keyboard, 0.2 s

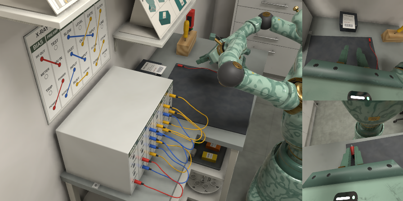R 515 1015 1398, 69 69 -22, -30 0 -95, 12. L 235 863 1317, -64 64 42, 55 1 83, 26. Base. Camera 1891, 0 65 76, 100 0 0

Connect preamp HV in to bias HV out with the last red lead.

R> a2 r8 w1 i2 q7 j9 x12 L> a3 f5 w11
